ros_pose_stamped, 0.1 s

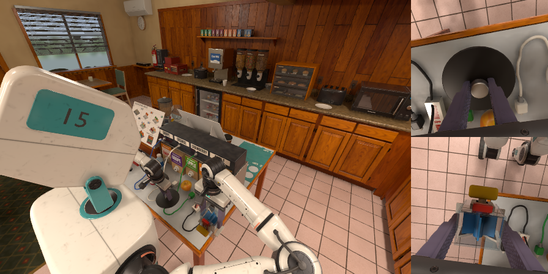R 346 -172 277, 0 0 -100, 0 100 0, 71. L 391 174 99, 21 0 -98, 1 100 0, 31. Base. Camera 10 -413 900, 66 54 -52, 63 -77 1
right_pose: {position: {x: 0.3462, y: -0.1725, z: 0.2768}, orientation: {x: -0.001, y: -1.000, z: 0.000, w: 0.002}}
right_gripper: {position: 0.0713}
left_pose: {position: {x: 0.3910, y: 0.1744, z: 0.0987}, orientation: {x: 0.005, y: 0.995, z: -0.001, w: 0.104}}
left_gripper: {position: 0.0307}
base: {forward: 0.0000, left: 0.0000, turn_left: 0.000}

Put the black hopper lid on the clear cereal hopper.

right_pose: {position: {x: 0.3460, y: -0.1725, z: 0.2774}, orientation: {x: -0.001, y: -1.000, z: 0.000, w: 0.002}}
right_gripper: {position: 0.0614}
left_pose: {position: {x: 0.3860, y: 0.1805, z: 0.1457}, orientation: {x: 0.005, y: 0.995, z: 0.000, w: 0.103}}
left_gripper: {position: 0.0207}
